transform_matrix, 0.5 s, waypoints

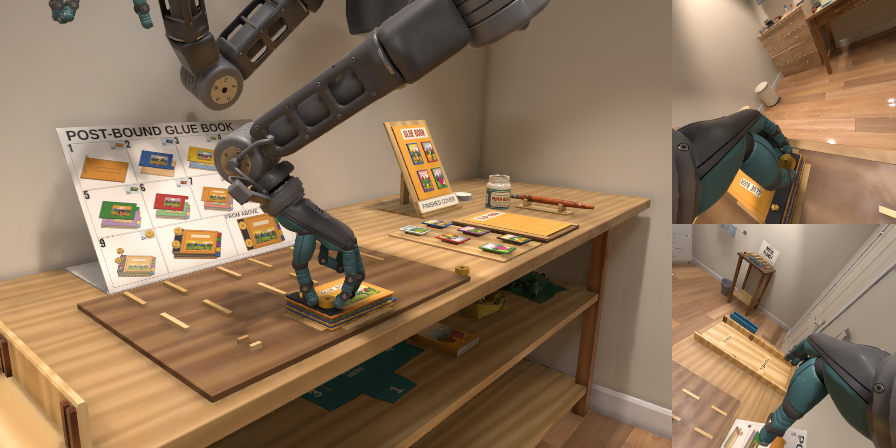R 506 -214 432, 0 0 -100, 100 0 0, 96, tips 15 -12 123, 21 106 124, 4 106 125, -13 107 122. L 382 107 53, 0 0 -100, 66 -75 0, 21, tips 15 -29 124, 24 -64 125, 7 -66 126, -10 -43 56. Base. Camera 883 596 333, -71 -67 -24, -69 73 0
right matrix: 0.000 1.000 0.000 0.506 1.000 0.000 0.000 -0.214 0.000 0.000 -1.000 0.432; gripper: 0.096; thumb: 0.015 -0.012 0.123; index: 0.021 0.106 0.124; middle: 0.004 0.106 0.125; ring: -0.013 0.107 0.122
left matrix: 0.747 0.664 -0.003 0.382 0.664 -0.747 -0.003 0.107 -0.004 0.000 -1.000 0.053; gripper: 0.021; thumb: 0.015 -0.029 0.124; index: 0.024 -0.064 0.125; middle: 0.007 -0.066 0.126; ring: -0.010 -0.043 0.056
base: 0.000 0.000 0.000

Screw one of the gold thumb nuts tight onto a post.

right matrix: -0.001 1.000 0.000 0.506 1.000 0.001 0.000 -0.214 0.000 0.000 -1.000 0.432
left matrix: -0.195 0.981 0.003 0.382 0.981 0.195 -0.002 0.108 -0.002 0.003 -1.000 0.057; gripper: 0.034; thumb: 0.015 -0.022 0.124; index: 0.023 -0.072 0.125; middle: 0.007 -0.071 0.125; ring: -0.010 -0.041 0.064
